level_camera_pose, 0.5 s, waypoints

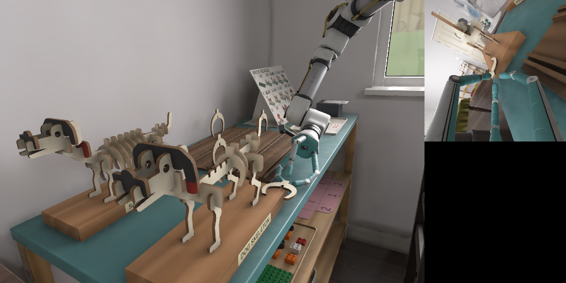R 179 308 658, -50 28 -82, 15 96 23, 22, tips 0 -17 199, 15 9 200, -15 9 200. Base. Camera 342, -1 29 96, 100 5 0
R545577415450528418515596523022t500500500i500500500m500500500 B500500500

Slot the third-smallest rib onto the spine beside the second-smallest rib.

R542578410450528418514596524022t500499501
